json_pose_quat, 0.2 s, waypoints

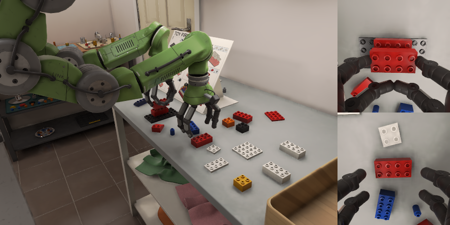R 432 -272 55, 0 1 -100, -97 24 0, 76, tips 18 -46 146, 18 46 146, -18 46 146, -18 -46 146. L 481 -48 63, 0 0 -100, 97 -24 0, 57, tips 19 36 147, 18 -37 147, -18 -6 139, -18 7 139. Base. Camera -128 -745 469, 61 66 -44, 71 -70 -7
{"right": {"position": [0.432, -0.272, 0.055], "rotation": [0.003, -0.616, 0.788, 0.001], "gripper": 0.076, "thumb": [0.018, -0.046, 0.146], "index": [0.018, 0.046, 0.146], "middle": [-0.018, 0.046, 0.146], "ring": [-0.018, -0.046, 0.146]}, "left": {"position": [0.481, -0.048, 0.063], "rotation": [0.001, -0.788, -0.616, 0.001], "gripper": 0.057, "thumb": [0.019, 0.036, 0.147], "index": [0.018, -0.037, 0.147], "middle": [-0.018, -0.006, 0.139], "ring": [-0.018, 0.007, 0.139]}, "base": [0.000, 0.000, 0.000]}

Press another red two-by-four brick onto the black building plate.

{"right": {"position": [0.433, -0.272, 0.054], "gripper": 0.075}, "left": {"position": [0.474, -0.074, 0.060], "rotation": [0.002, -0.784, -0.620, 0.002], "gripper": 0.042, "thumb": [0.019, 0.009, 0.140], "index": [0.018, 0.001, 0.135], "middle": [-0.018, -0.001, 0.137], "ring": [-0.018, 0.002, 0.138]}, "base": [0.000, -0.001, 0.000]}
